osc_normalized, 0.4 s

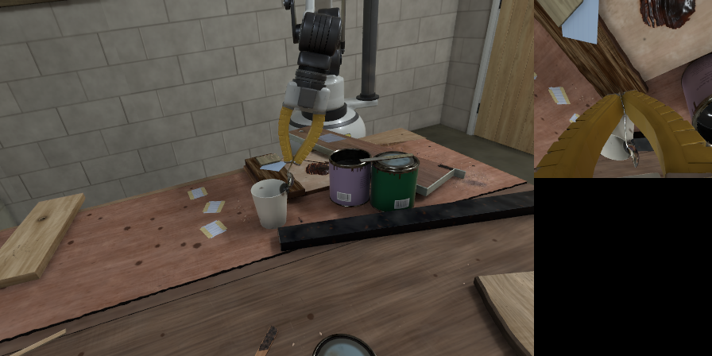R 590 -193 85, 13 -30 -95, 17 95 -27, 0. Camera 1203 -249 380, -88 -1 -47, 6 99 -12

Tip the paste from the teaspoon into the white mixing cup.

[0.000, -0.005, 0.008, 0.141, -0.018, 0.000, 1.00]
